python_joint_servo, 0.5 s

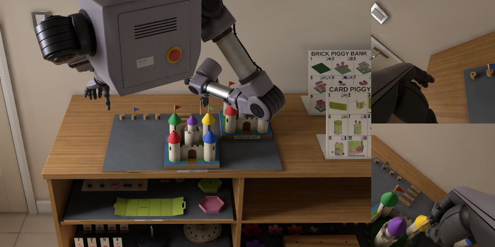R joints -39 21 127 -15 -60 52, 275 -385 254, 2 -3 -100, 86 -50 4, 0, tips 15 40 124, 21 53 125, 5 51 125, -12 43 56, -28 40 51. L joints 53 -23 8 136 33 -135, 615 -95 184, 0 0 -100, -100 0 0, 96, tips 15 12 123, 26 -105 124, 5 -106 125, -16 -106 122, -40 -102 103. Torso joints 709. Base. Camera -1240 593 1251, 74 -43 -52, -51 -86 -1
right.servo_j([-0.689, 0.361, 2.223, -0.255, -1.043, 0.903])
right.gripper.move(0.000)
right.move_thumb(0.015, 0.040, 0.124)
right.move_index(0.021, 0.053, 0.125)
right.move_middle(0.005, 0.051, 0.125)
right.move_ring(-0.012, 0.043, 0.056)
right.move_little(-0.028, 0.040, 0.051)
left.servo_j([0.928, -0.407, 0.139, 2.382, 0.583, -2.351])
left.gripper.move(0.096)
left.move_thumb(0.015, 0.012, 0.123)
left.move_index(0.026, -0.105, 0.124)
left.move_middle(0.005, -0.106, 0.125)
left.move_ring(-0.016, -0.106, 0.122)
left.move_little(-0.040, -0.102, 0.103)
torso.move(0.709)
base.move(0.000, 0.000, 0.000)

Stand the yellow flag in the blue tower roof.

right.servo_j([-0.908, 0.322, 2.162, -0.460, -0.806, 1.082])
right.move_thumb(0.016, 0.053, 0.119)
right.move_index(0.021, 0.047, 0.122)
right.move_middle(0.005, 0.044, 0.121)
right.move_ring(-0.012, 0.042, 0.056)
right.move_little(-0.027, 0.040, 0.051)
left.servo_j([0.928, -0.407, 0.139, 2.379, 0.583, -2.349])
